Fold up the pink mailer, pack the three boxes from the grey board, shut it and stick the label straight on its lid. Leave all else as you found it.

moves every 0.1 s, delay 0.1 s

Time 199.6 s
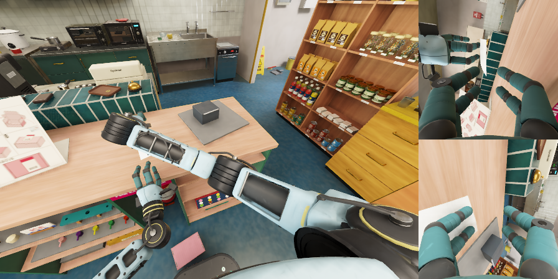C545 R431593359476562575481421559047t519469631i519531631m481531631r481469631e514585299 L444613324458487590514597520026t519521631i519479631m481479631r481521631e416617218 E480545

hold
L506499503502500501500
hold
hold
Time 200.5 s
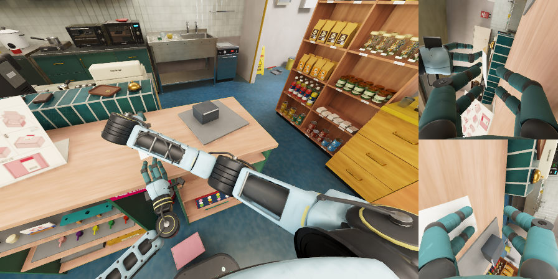C545 R431593359476562575481421559047t519469631i519531631m481531631r481469631e514585299 L446612328458482589511596524021t519519631i519482631m481482631r481518631e419618222 E480545

L492493517t500501501i500499501m500499501r500501501
L493493515t500497499i500505499m500505499r500495499
L494495512t500497501i500502501m500503501r500498501e497496510
L497496508t500496501i500503501m500504501r500497501
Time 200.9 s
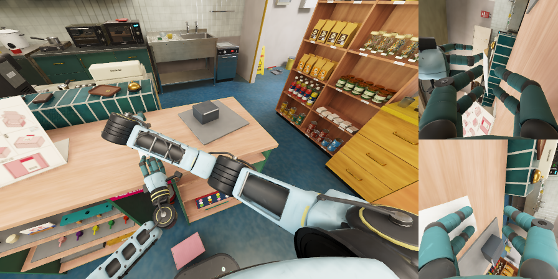C545 R431593359476562575481421559047t519469631i519531631m481531631r481469632e514585299 L443610334457482589511596525014t519516631i519485630m481486630r481515630e419617226 E480545

L498497505t500496501i500503501m500503501r500497501
L500498502t500494500i500504500m500505500r500496500
Rr500500499 Lt500494500i500505500m500505500r500495500
Lt500494500i500505500m500505500r500495500
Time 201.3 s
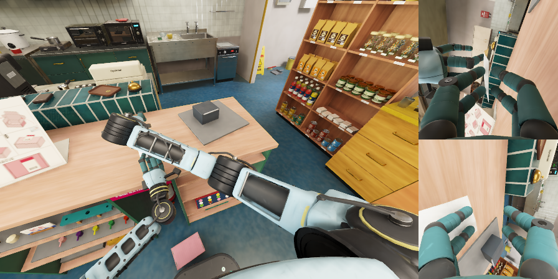C545 R431594359476562575481421559047t519469631i519531631m481531631r481469632e514585299 L442609336458482589511596524005t519510632i519489631m481490631r481511631e418617227 E480545

Lt500495500i500505500m500505500r500495500
Lt500498500i500503500m500502500r500497500
Lt500495497i500507497m500507497r500494497
Lt500492495i500512493m500512493r500488493
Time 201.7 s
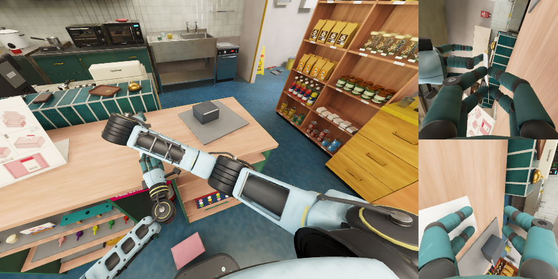C545 R431594359476562575481421559047t519469631i519531631m481531631r481469631e514585299 L442609336458482589511596524000t519506632i519492632m481493632r481508632e418617227 E480545

Lt500489494i500516491m500516491r500484491
Lt500490495i500515492r500485492
R501499499 Lr500486493
R501496498
